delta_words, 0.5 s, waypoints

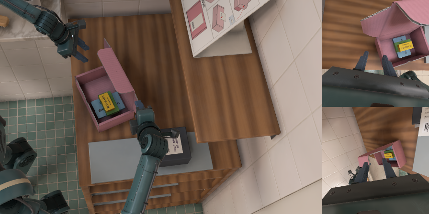R 57 1166 507, -19 60 77, 9 80 -60, 40. L -139 1257 763, 53 85 1, -1 1 -100, 40. Base. Camera 2156, 10 91 41, 99 -11 0

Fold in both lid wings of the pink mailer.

R right 8 down 14 tipaway 2 ccw 28 tipright 24 L right 9 up 41 away 41 tipnear 1 cw 34 tipleft 5 B500500500
